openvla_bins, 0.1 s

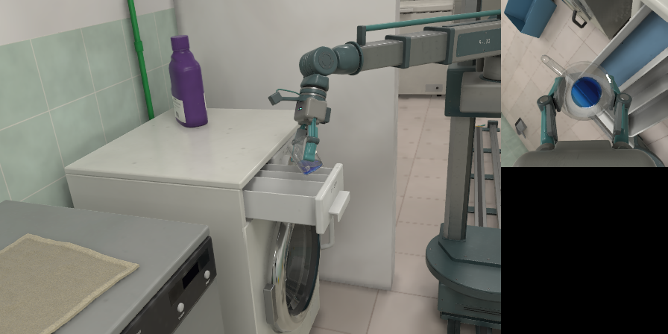R 123 -24 1138, -17 98 -10, -34 4 94, 55. Base. Camera 1323, -10 -92 -38

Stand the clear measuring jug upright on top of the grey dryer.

128 128 128 128 128 128 132 131 128 128
